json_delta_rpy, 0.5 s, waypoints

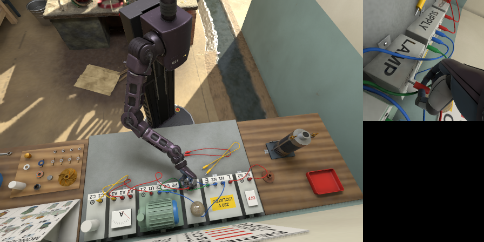R 573 -344 85, 60 -72 -35, 77 64 2, 2, tips 14 27 90, 16 45 92, 5 38 52, -9 36 47, -18 35 43. Base. Camera 598 -461 1026, -31 33 -89, 68 73 3

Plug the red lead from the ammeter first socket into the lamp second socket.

{"arm": {"position": {"x": -0.1, "y": 0.0, "z": -0.4}, "grip": 0.00, "thumb": {"thumb_x": 2.7, "thumb_y": 21.4, "thumb_z": -14.5}, "index": {"index_x": 6.9, "index_y": -25.6, "index_z": -27.5}, "middle": {"middle_x": 0.0, "middle_y": -1.4, "middle_z": 1.2}, "ring": {"ring_x": -0.3, "ring_y": -0.6, "ring_z": -0.3}, "little": {"little_x": 0.4, "little_y": 0.0, "little_z": -0.1}}, "base": {"forward": 0.3, "left": 0.5, "turn_left": 0.0}}
